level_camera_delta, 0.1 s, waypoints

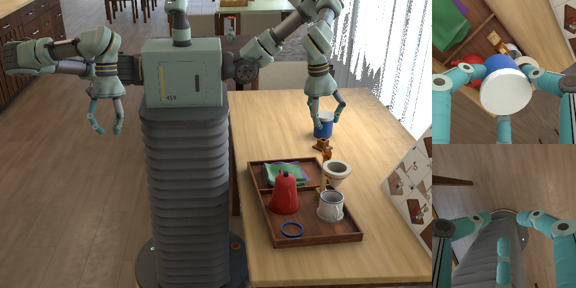R -307 544 1121, 1 97 -25, -71 18 68, 38, tips 0 -27 147, 23 13 146, -23 13 147. L 316 572 1212, 18 98 -5, 98 -18 -7, 49, tips 0 32 146, 28 -16 147, -29 -17 147. Base. Camera 883, -1 47 88, 100 2 0

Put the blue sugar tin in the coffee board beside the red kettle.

R500500500500500500501t500500500i500500501m499501500 L462495441499520500485t500487496i483510494m517510494 B500500500
